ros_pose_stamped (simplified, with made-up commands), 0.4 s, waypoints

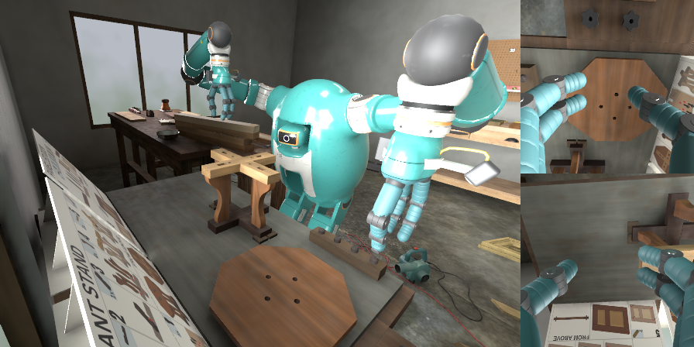R 385 -115 1114, 1 0 -100, 0 100 0, 57, tips 0 -38 146, 12 37 146, -12 36 147. L 522 526 1045, 2 -1 -100, 100 0 2, 39, tips 0 28 145, 12 -28 147, -12 -28 146. Base. Camera 870 629 1248, -63 -69 -36, -75 66 5
right_pose: {position: {x: 0.3854, y: -0.1145, z: 1.1144}, orientation: {x: 0.001, y: 1.000, z: 0.002, w: 0.005}}
right_gripper: {position: 0.0571}
right_thumb: {thumb_x: 0.0000, thumb_y: -0.0376, thumb_z: 0.1457}
right_index: {index_x: 0.0115, index_y: 0.0366, index_z: 0.1461}
right_middle: {middle_x: -0.0115, middle_y: 0.0364, middle_z: 0.1466}
left_pose: {position: {x: 0.5220, y: 0.5258, z: 1.0446}, orientation: {x: 0.709, y: 0.706, z: 0.005, w: 0.011}}
left_gripper: {position: 0.0390}
left_thumb: {thumb_x: 0.0000, thumb_y: 0.0284, thumb_z: 0.1451}
left_index: {index_x: 0.0115, index_y: -0.0276, index_z: 0.1468}
left_middle: {middle_x: -0.0115, middle_y: -0.0278, middle_z: 0.1462}
base: {forward: 0.0000, left: 0.0000, turn_left: 0.000}

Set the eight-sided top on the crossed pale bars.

right_pose: {position: {x: 0.3868, y: -0.1141, z: 1.1097}, orientation: {x: 0.001, y: 1.000, z: 0.000, w: -0.001}}
right_gripper: {position: 0.0575}
right_thumb: {thumb_x: 0.0000, thumb_y: -0.0376, thumb_z: 0.1458}
right_index: {index_x: 0.0115, index_y: 0.0370, index_z: 0.1461}
right_middle: {middle_x: -0.0115, middle_y: 0.0369, middle_z: 0.1467}
left_pose: {position: {x: 0.5229, y: 0.5253, z: 1.0377}, orientation: {x: 0.709, y: 0.705, z: 0.000, w: 0.007}}
left_gripper: {position: 0.0387}
left_thumb: {thumb_x: 0.0000, thumb_y: 0.0287, thumb_z: 0.1446}
left_index: {index_x: 0.0115, index_y: -0.0275, index_z: 0.1469}
left_middle: {middle_x: -0.0115, middle_y: -0.0279, middle_z: 0.1461}
base: {forward: 0.0000, left: 0.0001, turn_left: 0.000}
